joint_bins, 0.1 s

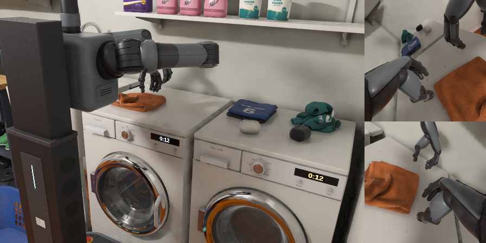R joints 76 54 -80 136 49 -91 113, 468 -23 124, -5 7 -100, 97 -22 -6, 43, tips 17 17 124, 26 76 125, 6 77 125, -15 77 121. L joints 74 40 -59 76 104 -68 -42, 641 24 127, 0 2 -100, -5 100 2, 43, tips 16 -17 124, 26 -76 125, 6 -76 125, -15 -77 121. Torso joints 643. Base. Camera -765 -881 547, 82 44 -36, 49 -87 3

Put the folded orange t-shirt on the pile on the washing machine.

127 122 128 125 129 119 142 114 128 128 128 128 128 128 128 128 128 128 128 128 128 126 128 125 128 127 125 112 128 128 128 128 128 128 128 128 128 128 128 128 128 128 128 128
